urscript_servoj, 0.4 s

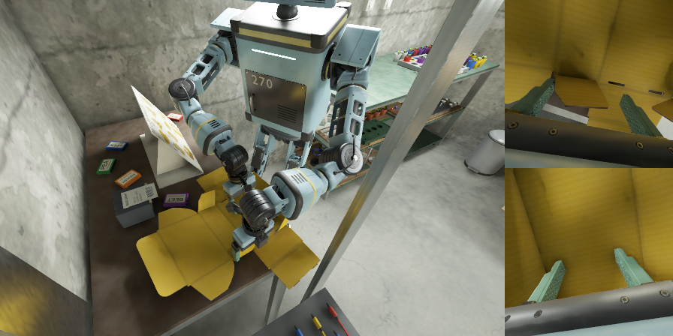R joints 84 2 -105 77 72 -58 9, 432 85 17, 7 22 -97, 95 -32 0, 77. L joints 66 20 -48 61 51 -92 -82, 574 210 54, -1 -7 -100, -94 33 -1, 101. Torso joints 496. Base. Camera 870 389 719, -62 -38 -69, -54 84 2
servoj([1.4716, 0.0436, -1.8276, 1.3439, 1.2626, -1.0166, 0.1605]) # right
rq_move(75) # right
servoj([1.1525, 0.3439, -0.8364, 1.0640, 0.8837, -1.6122, -1.4366]) # left
rq_move(20) # left
set_torso([0.496])
set_base([0.000, 0.000, 0.0000])

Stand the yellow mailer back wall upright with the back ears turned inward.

servoj([1.4490, 0.0355, -1.8380, 1.3038, 1.2632, -1.0009, 0.1414]) # right
servoj([1.1324, 0.4284, -0.8103, 1.2660, 0.9397, -1.7896, -1.3487]) # left
rq_move(13) # left
set_torso([0.494])
set_base([0.000, 0.000, 0.0005])
